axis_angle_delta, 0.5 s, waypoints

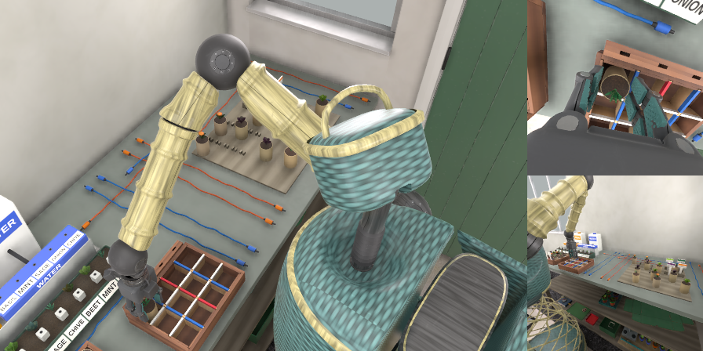R 505 205 878, 0 0 -100, 16 -99 0, 49. Base. Camera -104 493 2060, 41 -53 -75, -78 -62 1

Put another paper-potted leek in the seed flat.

position: 0.1 -2.0 5.6; rotation: -0.08 -0.18 -0.98 0.3
base: 0.0 0.0 0.0
